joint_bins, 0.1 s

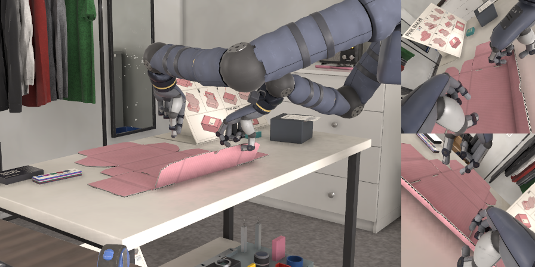R joints 31 8 -62 102 -8 -95 69, 489 18 53, 7 -1 -100, 99 -16 7, 19, tips 16 23 107, 17 69 108, 6 44 74, -10 40 67, -22 39 59. L joints 62 30 -64 69 91 -66 -51, 615 116 114, 1 0 -100, -21 98 0, 17, tips 15 -24 124, 15 -69 125, 6 -44 74, -10 -40 65, -21 -39 59. Torso joints 719. Base. Camera -45 1423 413, 40 -89 -21, -91 -41 0

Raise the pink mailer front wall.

128 128 128 127 128 129 128 37 128 125 130 127 133 129 128 128 129 128 128 129 128 128 128 122 139 129 145 120 138 149 45 128 128 128 128 128 128 128 128 128 128 128 128 128 128 128 128 128 128 128
